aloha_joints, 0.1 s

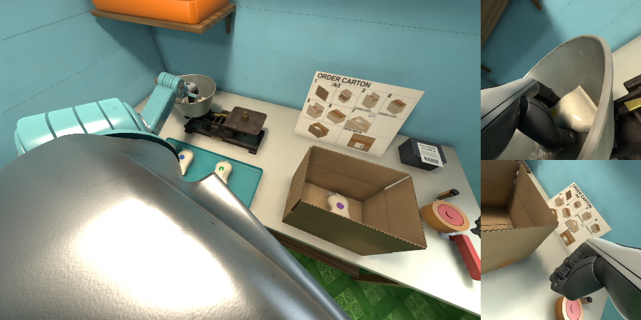R joints 57 44 -42 82 79 -72 -29, 556 -265 239, 0 0 -100, 63 78 0, 0, tips 13 39 123, 22 48 125, 4 50 125. L joints -6 40 40 90 25 -60 17, 359 691 154, 12 13 -98, -68 -71 -17, 37, tips 15 -22 124, 21 -72 125, 4 -76 125. Torso joints 396. Base. Head 49 56. Camera 88 53 641, 37 42 -83, 75 -66 0
[-0.106, 0.690, 0.694, 1.568, 0.434, -1.051, 0.302, 0.39, 0.015, -0.022, 0.124, 0.021, -0.072, 0.125, 0.004, -0.076, 0.125, 1.002, 0.776, -0.740, 1.427, 1.376, -1.251, -0.503, 0.00, 0.013, 0.039, 0.123, 0.022, 0.048, 0.125, 0.004, 0.050, 0.125, 0.396, 0.000, 0.000, 0.000, 0.850, 0.978]

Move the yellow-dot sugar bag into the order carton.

[-0.122, 0.741, 0.721, 1.633, 0.469, -1.136, 0.330, 0.23, 0.016, -0.036, 0.121, 0.021, -0.062, 0.123, 0.004, -0.069, 0.124, 1.002, 0.778, -0.739, 1.428, 1.378, -1.252, -0.503, 0.00, 0.014, 0.041, 0.122, 0.022, 0.050, 0.125, 0.004, 0.049, 0.125, 0.396, 0.000, 0.000, 0.000, 0.849, 0.978]
